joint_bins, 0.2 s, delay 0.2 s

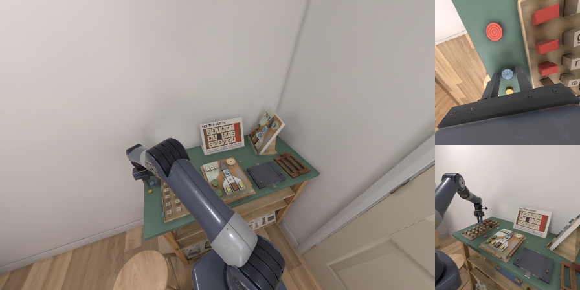R joints -29 65 49 0 67 30, 593 302 19, 0 0 -100, -1 -100 0, 37. Torso joints 517. Base. Camera 21 125 702, 71 -27 -65, -35 -94 0

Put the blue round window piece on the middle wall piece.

128 128 127 128 128 128 0 128 128 128 128
